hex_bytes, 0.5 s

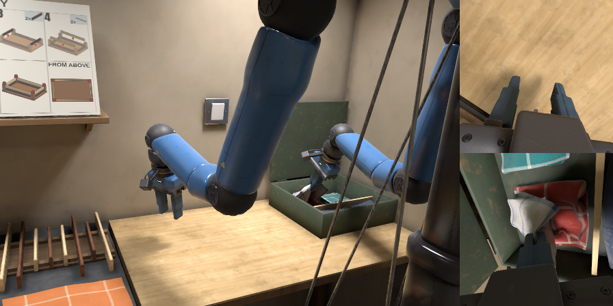R 312 441 1265, -21 89 41, 41 46 -79, 3. L -142 452 1013, 10 98 17, 82 1 -57, 45. Base. Camera 549, 1 26 97, 100 -5 0

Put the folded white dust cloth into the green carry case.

7FF9878C37147FF7F8FDE800800800800800800866800800800
